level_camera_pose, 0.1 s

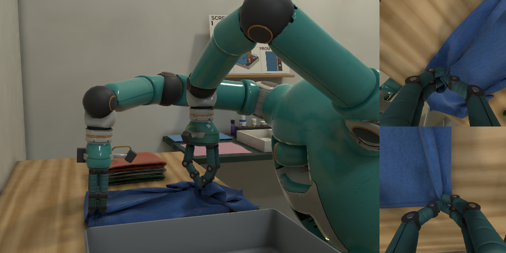R -207 312 906, -5 100 -2, 25 -1 -97, 0, tips 0 -6 144, 12 4 147, -12 2 147. L 28 275 994, 0 100 0, -85 0 53, 0, tips 0 8 146, 12 -3 146, -12 -3 148. Base. Camera 357, 0 14 99, 100 0 0
R448578476495600498525499403000t500500500i500500500m500500500 L507569498500600500415500553000t500500500i500500500m500500500 B500500500

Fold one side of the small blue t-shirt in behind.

R448579478t500530480i500476485m500473483 L506571501500600500413500549000t500468479i500524486m500528483
